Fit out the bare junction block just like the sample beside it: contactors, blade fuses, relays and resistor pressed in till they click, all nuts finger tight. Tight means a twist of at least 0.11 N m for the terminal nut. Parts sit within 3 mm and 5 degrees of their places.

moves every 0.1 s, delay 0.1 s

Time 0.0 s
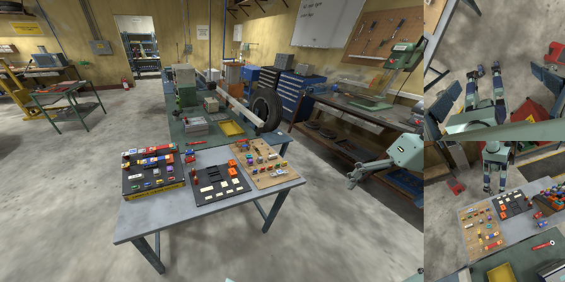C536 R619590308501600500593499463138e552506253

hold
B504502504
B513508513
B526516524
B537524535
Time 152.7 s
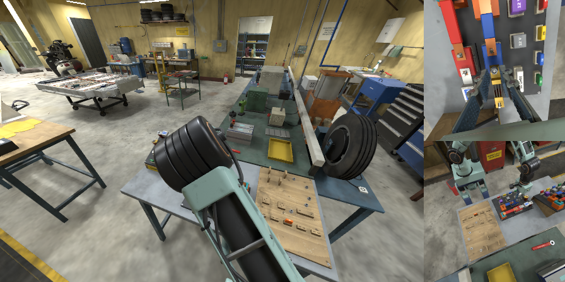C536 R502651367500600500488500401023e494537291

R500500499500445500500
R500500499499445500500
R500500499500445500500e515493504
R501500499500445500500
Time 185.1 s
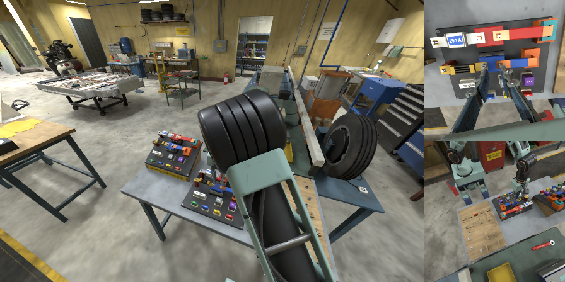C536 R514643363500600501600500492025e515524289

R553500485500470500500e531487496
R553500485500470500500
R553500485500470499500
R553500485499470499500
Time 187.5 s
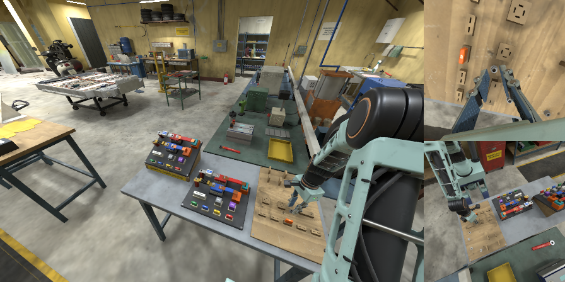C536 R598664339500600501484499599025e565526294

R500506500
R500503500
hold
hold
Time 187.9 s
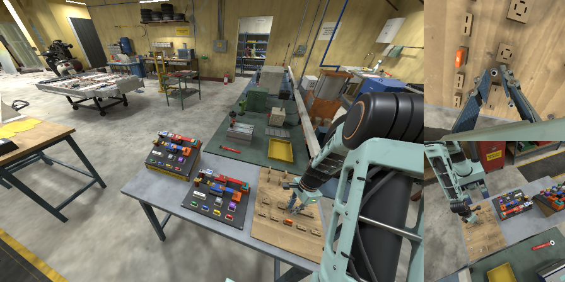C536 R598667339500600501485500599025e566528296

R500500500500500500475
hold
hold
hold
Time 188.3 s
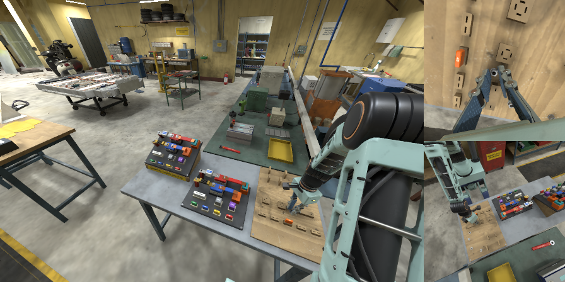C536 R598667339500600501485500599013e566528296

hold
hold
hold
hold
R500488500
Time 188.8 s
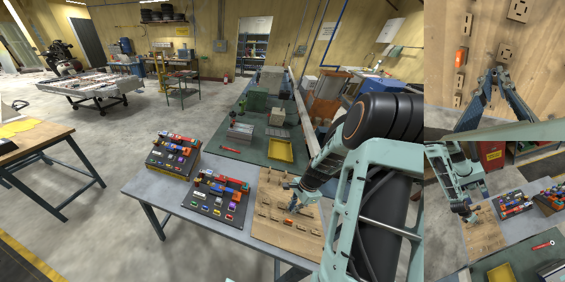C536 R598667339500600501485500599012e566528296

R498475501500499500500e488488489
R490465503500494500500
R479463506499488500500
R465471510499483500500
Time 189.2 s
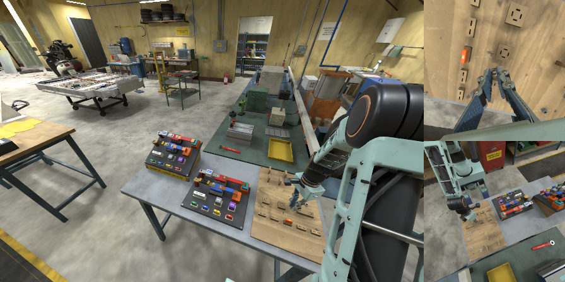C536 R596658340500600501481499598012e562523291

R454483514499481500500
R449493516499481500500
R449497517500481501500
R449498517500481501500
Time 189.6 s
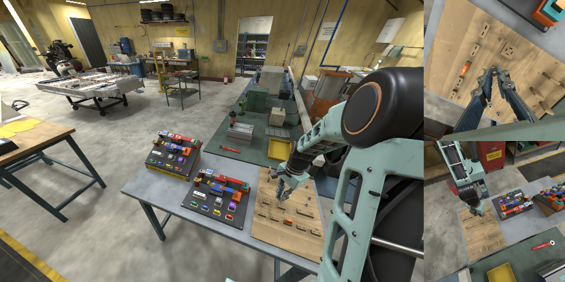C536 R575649346501600500452501588012e553518287

R449498516500481501500
R448498516500481501500e482502506
R449498516501481501500
R448498517501481500500
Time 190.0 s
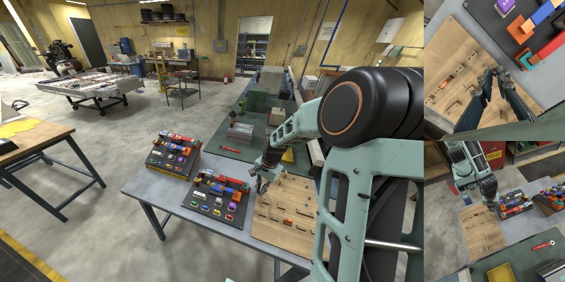C536 R555648353500600500432500573012e547519288

R449498517500482500500
R449498516500482501500
R449498516500481501500
R449497516500480500500
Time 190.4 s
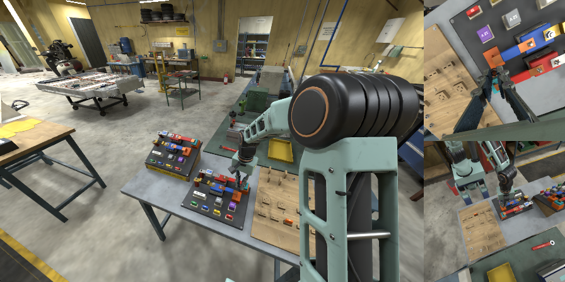C536 R533647360500600500414500551012e540521292

R448498517501481500500
R449498517501481501500e481512513
R449498516500481501500
R449498516500481501500
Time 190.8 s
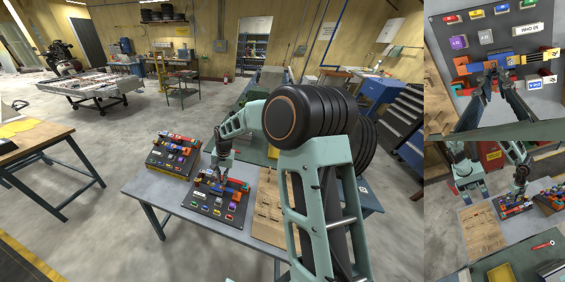C536 R510646367500600500403500523012e533526298

R449498516501482501500
R452500515501483500500
R457502514501484500500
R470505510500488501500
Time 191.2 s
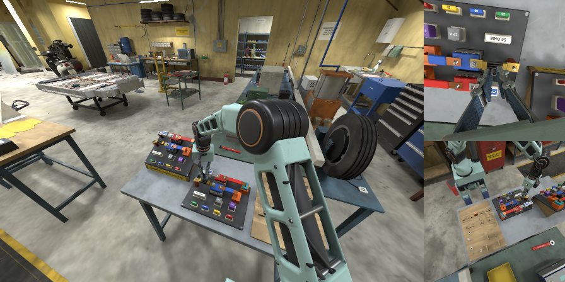C536 R488645374500600500400500496012e524534305

R483507506500493501500
R493506502501497501500
R498505500
hold
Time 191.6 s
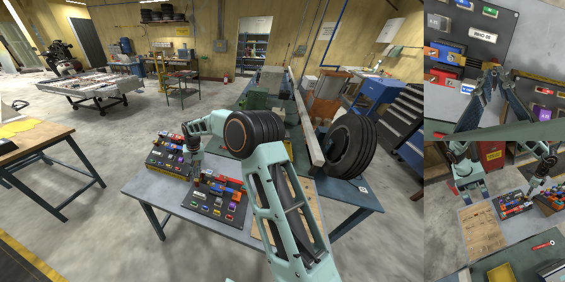C536 R479648377500600500401500484012e520540309

R500500501500500500500
hold
R500500500
hold
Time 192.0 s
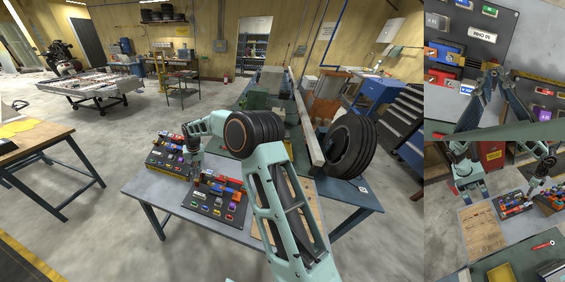C536 R479648377500600501401500483012e520540309

hold
hold
R501500500
hold
hold
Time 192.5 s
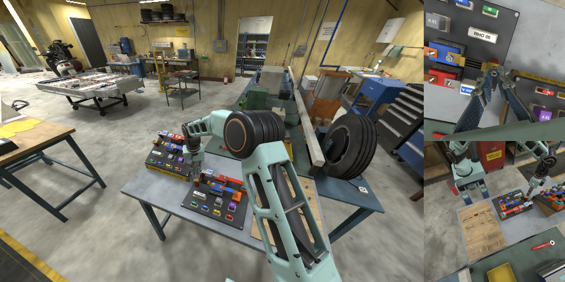C536 R479648377500600501401500483012e521540309

hold
R500501500
R500503500499500500500
R500504500
R500504500
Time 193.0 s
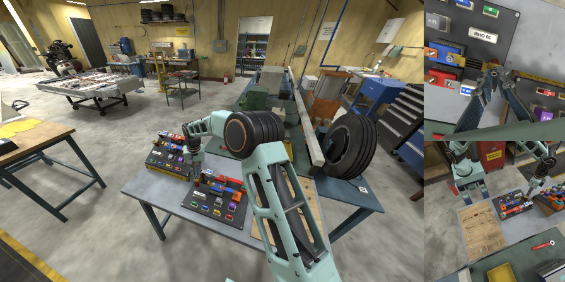C536 R479649377500600500401500483012e521540310

R500504499
R500504500
R500504500
R500504500
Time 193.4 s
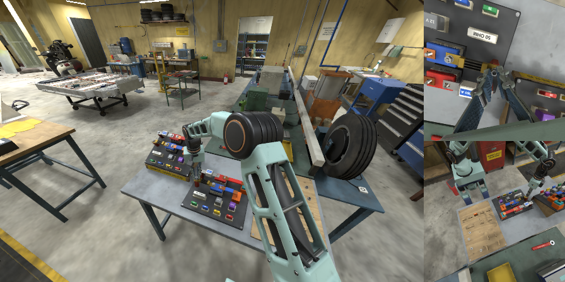C536 R479651377500600500401500483012e521541310

hold
hold
R501501500500523500500e492498496
R501501500501546499500
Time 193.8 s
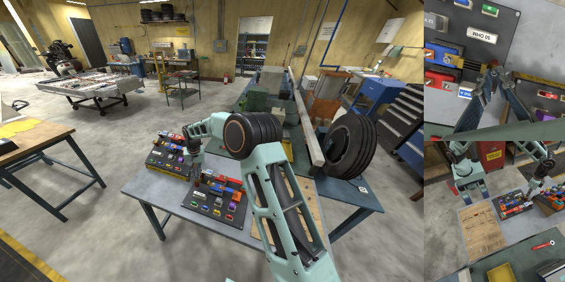C536 R479651377499600500400499496012e519541310

R501501500501554499500
R501501500500554499500
R501501500500555500500
R501501500500554499500
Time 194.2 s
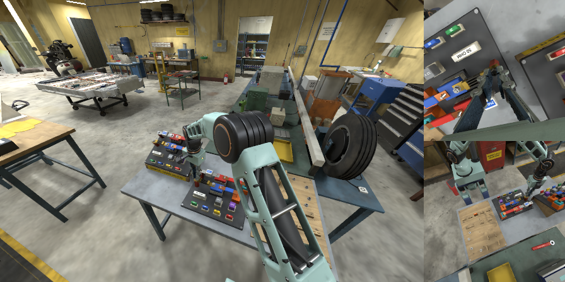C536 R479651377499600500423499563012e515540307

R501501500500554499500e483502493
R501501500499555500500
R501501500500555500500
R501501500500554499500
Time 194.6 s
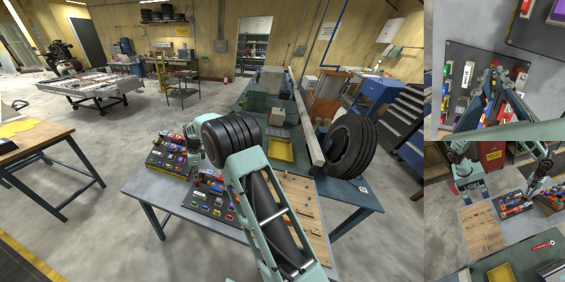C536 R479651377499600501504499600012e507540304

R501501500500554499500e483504494
R501501500500554500500
R501501500500554500500
R501501500499555499500
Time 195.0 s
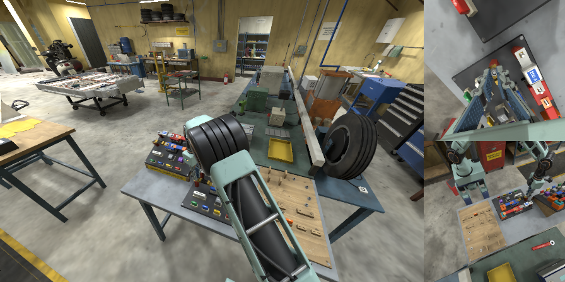C536 R479651377499600501576500565012e501541301

R501501500500554499500e483506494
R501501500500554500500
R501501500500554500500
R501501500500554500500
